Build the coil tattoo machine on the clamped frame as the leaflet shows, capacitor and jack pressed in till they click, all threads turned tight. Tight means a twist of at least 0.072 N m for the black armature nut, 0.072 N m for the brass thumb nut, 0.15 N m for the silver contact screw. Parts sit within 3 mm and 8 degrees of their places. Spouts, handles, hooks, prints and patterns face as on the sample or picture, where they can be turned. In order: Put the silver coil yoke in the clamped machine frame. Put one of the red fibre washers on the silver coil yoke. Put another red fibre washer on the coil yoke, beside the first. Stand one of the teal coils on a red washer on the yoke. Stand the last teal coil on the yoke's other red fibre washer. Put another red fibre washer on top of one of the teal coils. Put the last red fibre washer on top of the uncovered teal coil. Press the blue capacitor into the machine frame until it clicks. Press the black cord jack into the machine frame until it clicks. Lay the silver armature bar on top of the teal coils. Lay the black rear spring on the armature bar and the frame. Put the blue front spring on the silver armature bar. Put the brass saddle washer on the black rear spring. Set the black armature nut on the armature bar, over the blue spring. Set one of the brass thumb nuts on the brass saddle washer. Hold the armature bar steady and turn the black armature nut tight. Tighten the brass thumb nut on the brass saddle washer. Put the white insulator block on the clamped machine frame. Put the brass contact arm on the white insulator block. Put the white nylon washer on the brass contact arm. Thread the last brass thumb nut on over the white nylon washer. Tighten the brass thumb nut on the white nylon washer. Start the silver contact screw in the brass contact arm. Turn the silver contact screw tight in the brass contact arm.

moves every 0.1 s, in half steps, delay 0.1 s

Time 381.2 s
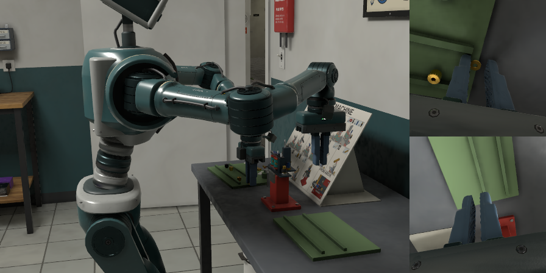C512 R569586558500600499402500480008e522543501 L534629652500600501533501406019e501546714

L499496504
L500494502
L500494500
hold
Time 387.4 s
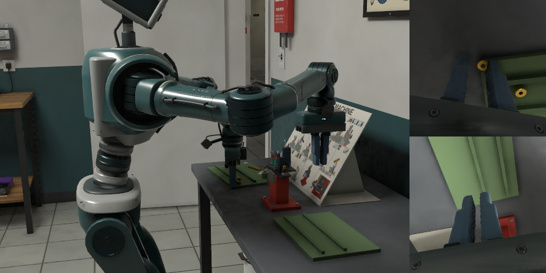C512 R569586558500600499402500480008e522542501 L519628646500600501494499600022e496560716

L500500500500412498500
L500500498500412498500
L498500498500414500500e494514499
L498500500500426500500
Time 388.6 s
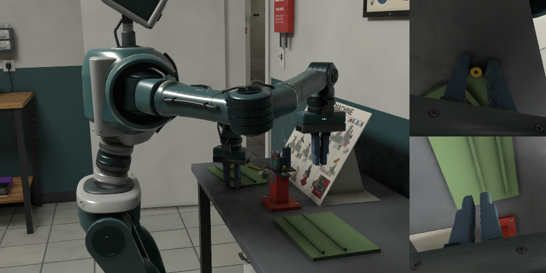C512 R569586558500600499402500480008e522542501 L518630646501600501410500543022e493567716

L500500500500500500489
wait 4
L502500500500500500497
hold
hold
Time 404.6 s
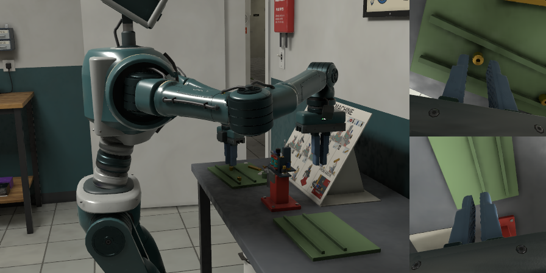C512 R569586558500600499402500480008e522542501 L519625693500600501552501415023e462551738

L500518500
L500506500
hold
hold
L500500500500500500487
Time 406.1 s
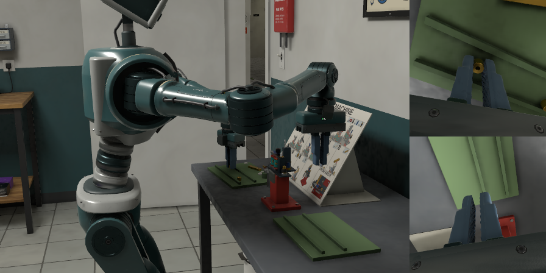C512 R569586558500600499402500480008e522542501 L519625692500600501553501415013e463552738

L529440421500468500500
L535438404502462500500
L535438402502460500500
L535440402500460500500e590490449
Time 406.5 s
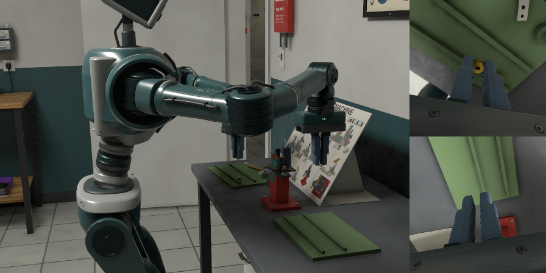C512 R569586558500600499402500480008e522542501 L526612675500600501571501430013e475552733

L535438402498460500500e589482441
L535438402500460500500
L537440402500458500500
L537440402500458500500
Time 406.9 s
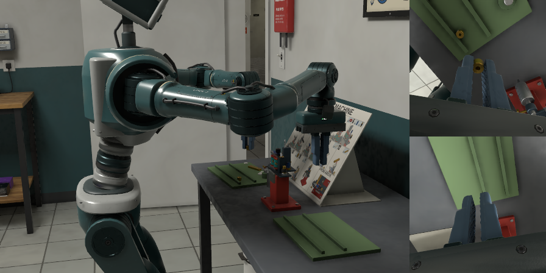C512 R569586558500600499402500480008e522543501 L534598652500600501590501457013e498548717

L535442402498460500500
L538450398498460500500
L541460392500456498500
L541476390500454498500
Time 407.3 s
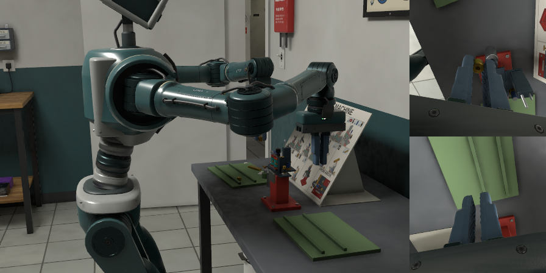C512 R569586558501600499402500480008e522543501 L543587630500600501599500487013e512542697

L539488390500454500500
L535496404500460500500
L531502419500468498500
L521514448498478498500
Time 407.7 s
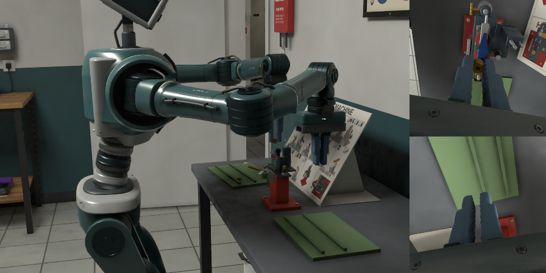C512 R569586558500600499402500480008e522543501 L550585609500600501599500516013e518540676

L512520473498488498500
L505516491
L502508498500498500500
L500502500
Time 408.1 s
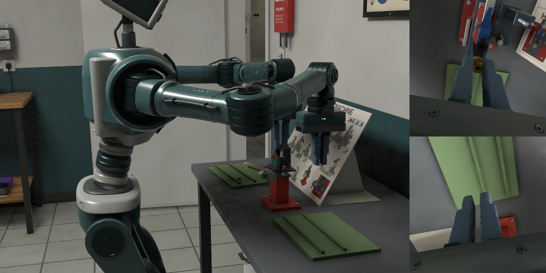C512 R569586558500600499402500480008e522543501 L552588605500600501598500522013e519541672

hold
L500500498
L501500492
L502502486504502499500
L503504490
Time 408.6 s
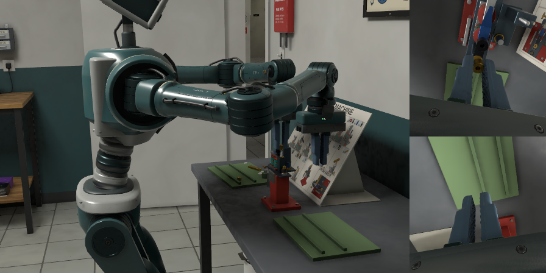C512 R569586558500600499402500480008e522543501 L552588605500600501598500522013e519541671

L503506496
L500510500
L500512500
L500510500
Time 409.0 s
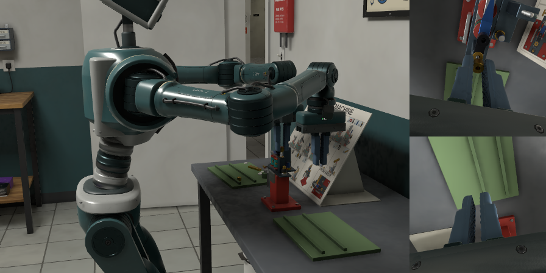C512 R569586558500600499402500480008e522543501 L552590603501600503598499521013e519542669

L500508500
L500508500
L500506500
hold
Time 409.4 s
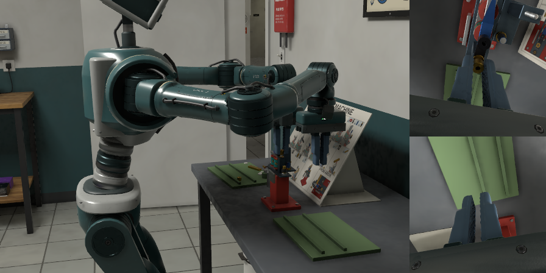C512 R569586558500600499402500480008e522543501 L552592604501600503598499521013e519542669

hold
L500500500500500500509
hold
hold
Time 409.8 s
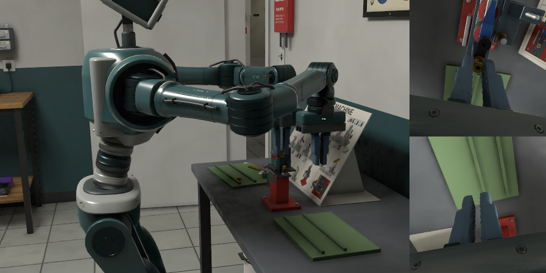C512 R569586558500600499402500480008e522543501 L552592604501600503598499521018e519543669

hold
L500496500498500500500
L500482500494500499500
L500466502486500498500
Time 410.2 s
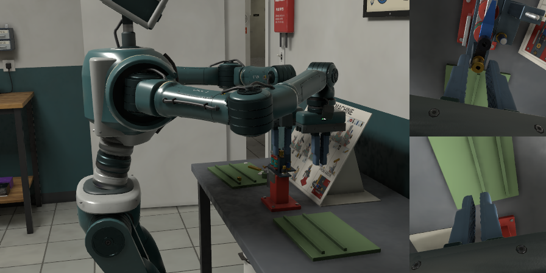C512 R569586558500600500402500480008e522543501 L552592604501600502598499521022e519543670

L499468510463500493500
L496478518441500488500
L495486524429500486500
L495488522427500486500
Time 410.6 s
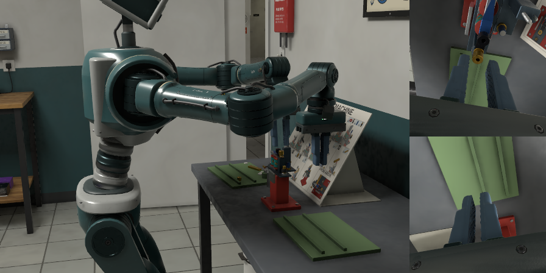C512 R569586557500600500402500480008e522543501 L552586605506597478598499521022e516546684

L495494524427500484500
L492500527427500484500
L492506531427500486500
L493510533429500486500
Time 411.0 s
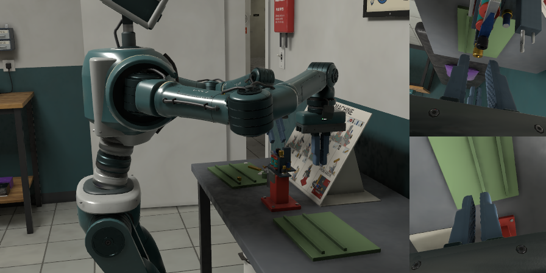C512 R569586558500600500402500480008e522543501 L550585610516571432598499521022e501565708

L495510536435500487500
L496508532445500489500
L499508526457500490500
L500506518471500492500
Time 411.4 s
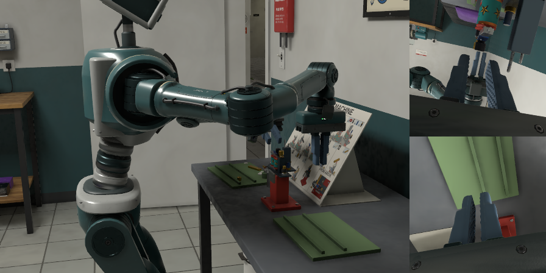C512 R569586558500600500402500480008e522543501 L549587618520532407598500521022e480583716

L499502508484500496500
hold
L500500498
hold
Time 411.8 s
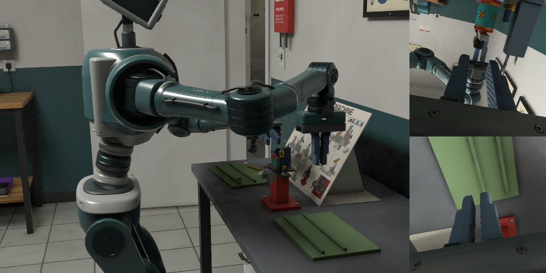C512 R569586558500600500402500480008e522543501 L548588620521518404598499522022e475589714

hold
hold
R496500512500486500512 L499514494
R492500527500468500500 L499528490500502502500
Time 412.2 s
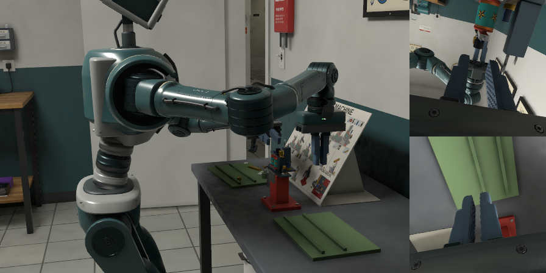C512 R569586558500600499402500479008e522543501 L548588620521518404598499522022e475589714

R486500543500446500500 L501532490
R481502552500432502500 L501528494
R478502558500426502500 L500516498
R478502560500424502500 L500506500
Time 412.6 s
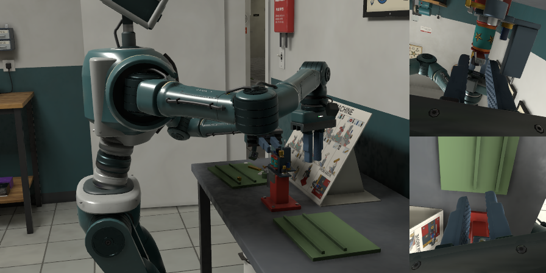C512 R566586567500600499419500441020e525543505 L548594618520518404598500521022e475592712

R480502560500424500500e523494535
R480502560502424500500
R480500558502424502500
R478502558500424502500
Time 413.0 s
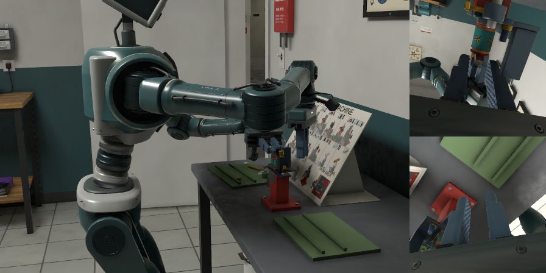C512 R562586580501600500462500407020e530542512 L548594618520518404598500521022e474591711

R480500558500424500500
R480500560500424500500
R480500560500424502500
R478502560500424502500
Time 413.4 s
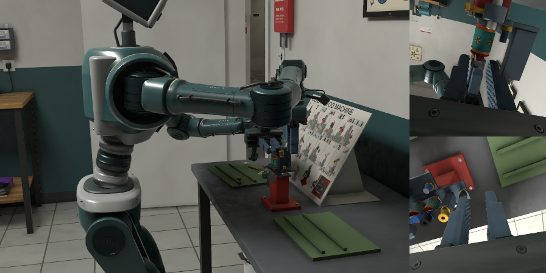C512 R557587592501600499518499402020e534543521 L548594618520518404598500521022e474591711

R478502558502426500500
R480500556502428500500
R483500550500436500500
R484500542500444502500
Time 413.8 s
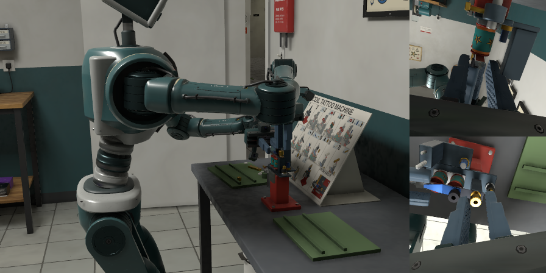C512 R553587604501600500565499424020e538543531 L548594618520518404598500521022e474591711

R490500531500460500500
R493500521500474500500
R496500512500486500500
hold
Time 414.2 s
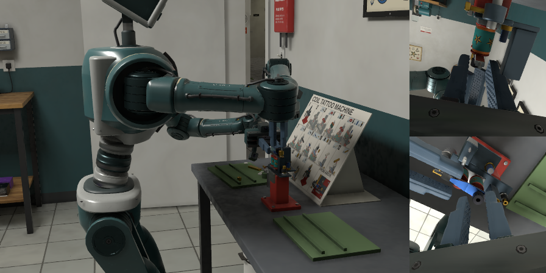C512 R551587611501600499583499444020e539543537 L548594618520518404598500521022e474591711

hold
hold
R501508496 L500502500500500500486
R499516492502500500500
R499518492
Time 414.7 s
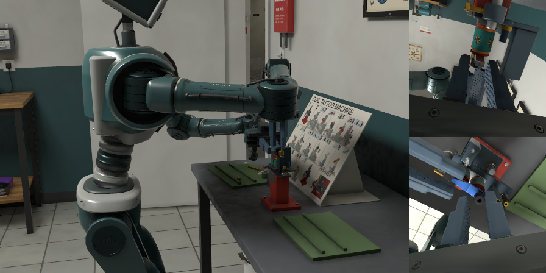C512 R551587611501600499584499445020e539543538 L548594618520518404598500521016e474591711

R501516496
R500510500
L500500500500500500497
hold
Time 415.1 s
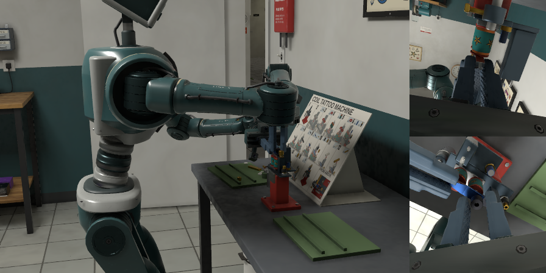C512 R551591610500600500584500445020e539545536 L548594618520518404598500521009e474591711

hold
R500502502500500502480
R500502502500508502500
R500502500500546500500
R500502500500586500500
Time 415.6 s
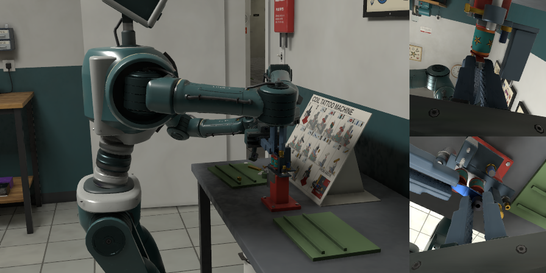C512 R551591610500600500580500441013e539545536 L548594618520518404598500521009e474591711

R500502500500608500500
R500502500498610500500
R500502500498612500500
R500502500500612500500
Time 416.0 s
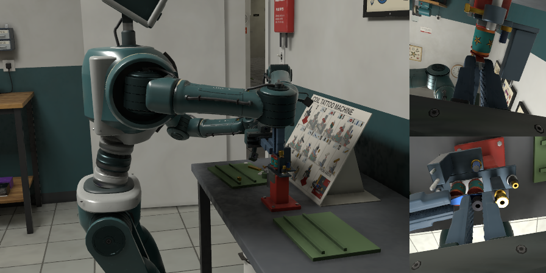C512 R551591610500600500507500400013e539546537 L548594618520518404598500521009e474591711

R500502500500612500500
R500502500498612500500e500500498
R500502500498612500500
R500502500498612500500
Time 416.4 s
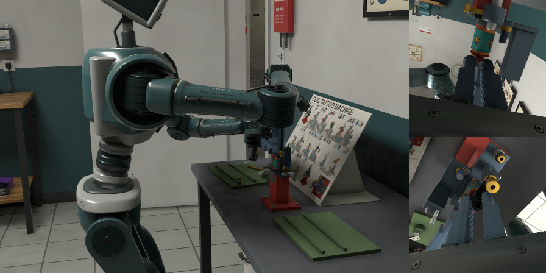C512 R551591610499600500439500420013e539547536 L548594618520518404598500521009e474592711

R500502500498610500500
R500502500498612498500
R500502500498610498500
R500502500500612500500
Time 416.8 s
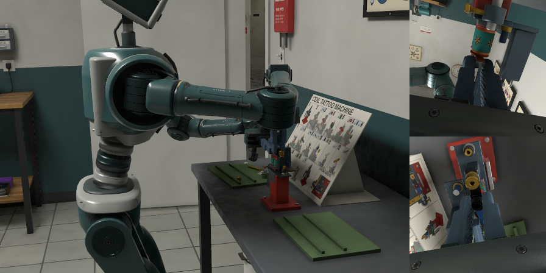C512 R551591610500600500401500489013e539547537 L548594618520518404598500521009e474592711

R500502500500612500500
R502502500498612500500
R502502500498610500500
R502502500500612500500
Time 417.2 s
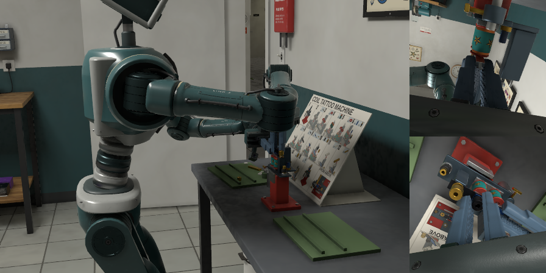C512 R551591610499600500423500564013e539548537 L548594618520518404598500521009e474592711

R500502500500612500500
R500502500498612500500e500500500
R502502500498612500500
R502502500498612500500
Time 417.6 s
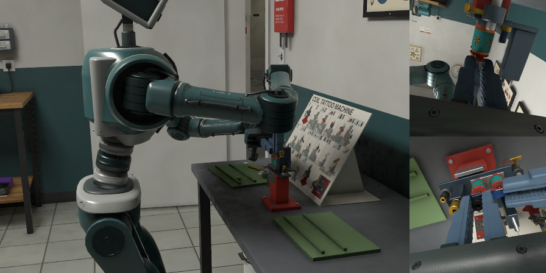C512 R551591610499600500494500600013e539549537 L548594618521518404598500521009e474592711

R502502500498612498500
R502502498498612498500
R500502498498612500500
R500502498498604500500
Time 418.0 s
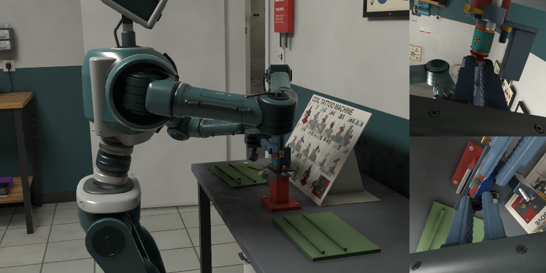C512 R551591610500600500575500566013e538551537 L548594618521518404598500521009e474592711

R500502500498566500500
hold
R502502500500504500500
hold
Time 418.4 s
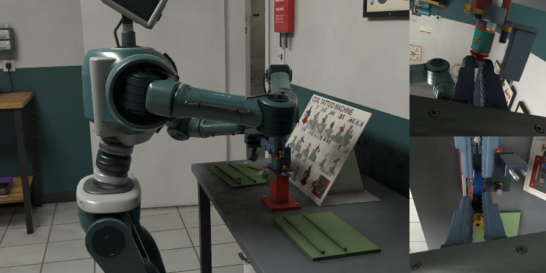C512 R551591610500600500591500541013e538551537 L548594618520518404598500521009e474592711

R500502500500500500510
R500500500500500500505
R500498500
R500488500e502484498
R500480500500492500500e504468499
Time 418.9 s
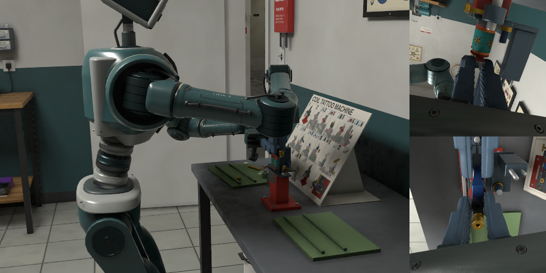C512 R551591610499600500591500541018e538552537 L548594618520518404598500521009e474592711

R500484500500454500500e504468501
R500492500500412500500e502480500
R500498500500390500500
R500500500502386500500
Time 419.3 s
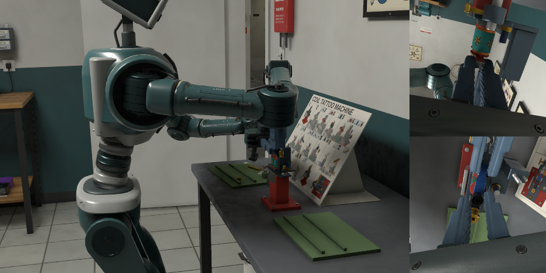C512 R551588610500600500574500567018e539546537 L548594618520518404598500521009e474592711

R500500500502388500500
R500500500500388500500
R500500500500386500500
R500500500500386500500
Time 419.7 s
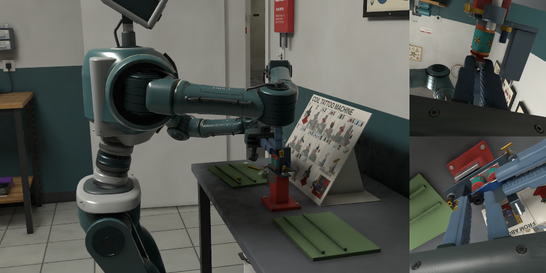C512 R551588610500600500502500600018e539545537 L548594618520518404598500521009e474592711

R500500500500386500500
R500500500500386500500
R500500500500386502500
R500500500500386502500
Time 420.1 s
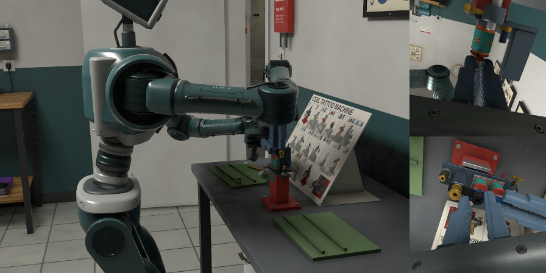C512 R551588610500600500427500569018e539545537 L548594618520518404598500521009e474592711

R500504500502388500500
R500506500502386500500
R500502498500386500500
R500496500500386500500
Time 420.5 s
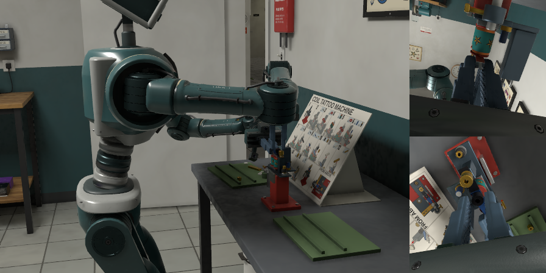C512 R551589610500600500402500483018e539544536 L548594618520518404598500521009e474592711

R500496500500388502500
R500498500500386502500
R500498500502386500500
R500500500502386500500
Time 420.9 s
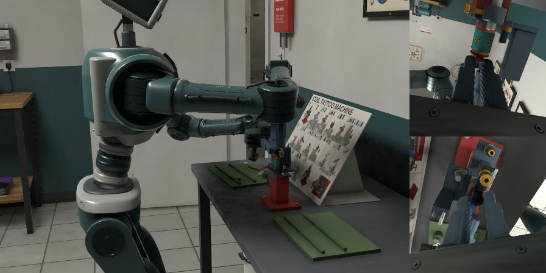C512 R551588610500600500437500422018e539544537 L548594618520518404598500521009e474592711

R500500500500386500500
R500500500500388500500
R500500500500388502500
R500500500500386502500
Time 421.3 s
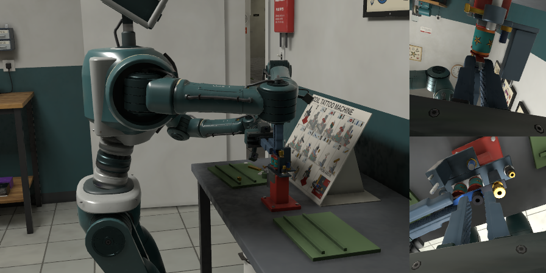C512 R551588610500600500515500401018e539543536 L548594618520518404598500521009e474592711

R500500500500386500500
R500502500502394500500
R500512500500432500500
R500520500500474500500
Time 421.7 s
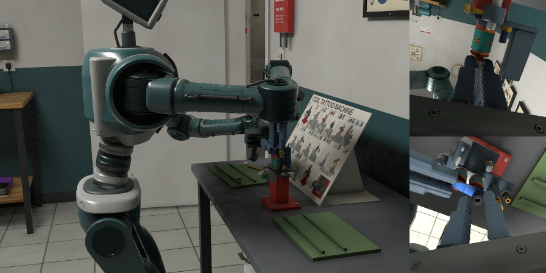C512 R551588610500600500582500442018e539543536 L548594618520518404598500521009e474592711

R500516500
hold
hold
hold
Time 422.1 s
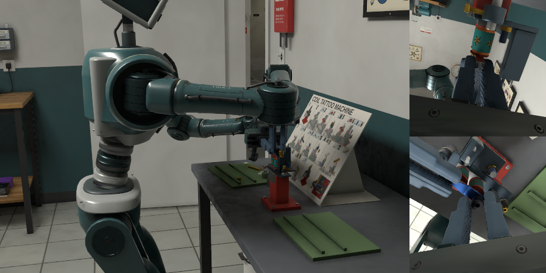C512 R551591610500600500588500452018e539545536 L548594618520518404598500521009e474592711

R500500500500502500482
R500500500500508500500
R500500500500546500500
R500500500500588500500
R500500500498610500500
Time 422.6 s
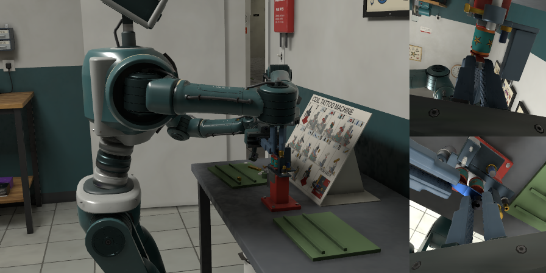C512 R551591610500600500575500434012e539545536 L548594618520518404598500521009e474592711

R500500500498612500500
R500500500500614500500
R500500500500614498500
R500500500498614498500
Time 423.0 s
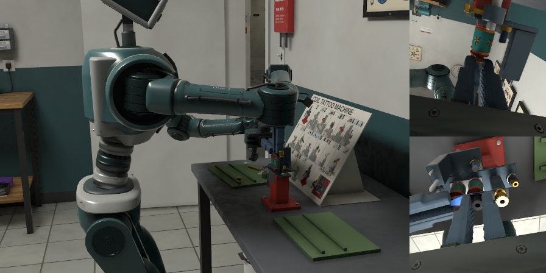C512 R551591610499600500513500401012e539546536 L548594618520518404598500521009e474592711

R500500500498614500500
R502500500500612500500
R500500500500612498500
R500500498500614498500
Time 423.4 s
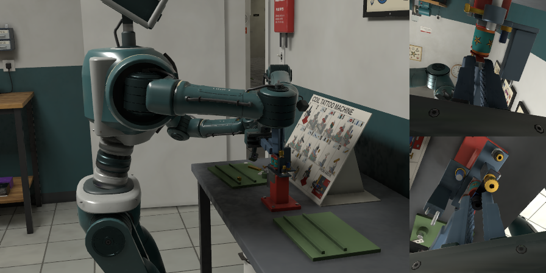C512 R551591610500600500429500430012e539547537 L548594618520518404598500521009e474592711

R500500500500614500500
R500500500500614500500
R500500500498612500500
R500500500498612500500e500496498
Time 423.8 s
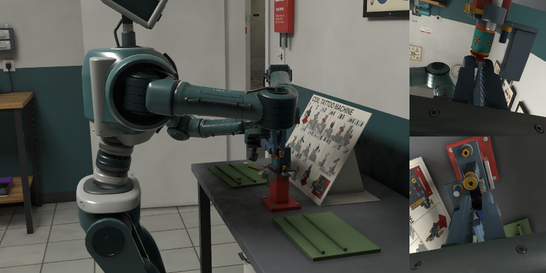C512 R551591610500600500400500495012e539548537 L548594618520518404598500521009e474592711

R500500500500614500500
R500500500500614500500
R500500500498612500500
R500500500498612500500
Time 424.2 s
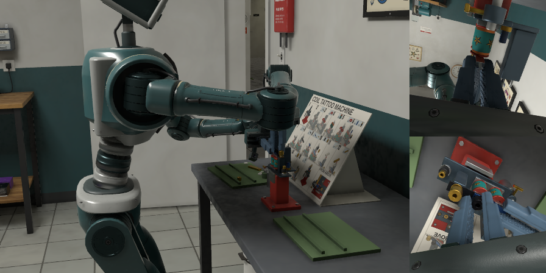C512 R551591610500600500428499570012e539548537 L548594618520518404598500521009e474592711

R500500500498614498500
R500500500498614498500
R500500500500612500500
R500500500500614500500
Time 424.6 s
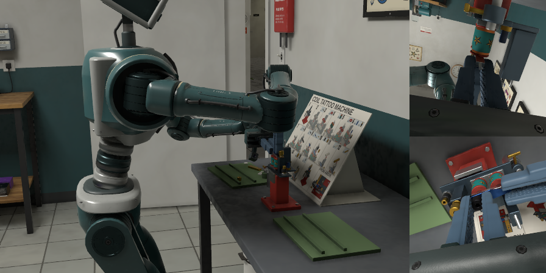C512 R551591610500600500502500600012e539549537 L548594618520518404598500521009e474592711

R500500498498614500500
R500500500498614500500
R500500500498606500500
R500500500500568500500
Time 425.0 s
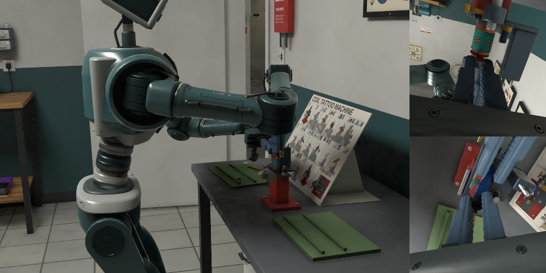C512 R551591610499600500581500559012e538551537 L548594618520518404598500521009e474592711

R500500500500526500500
hold
hold
R500500500500500500510
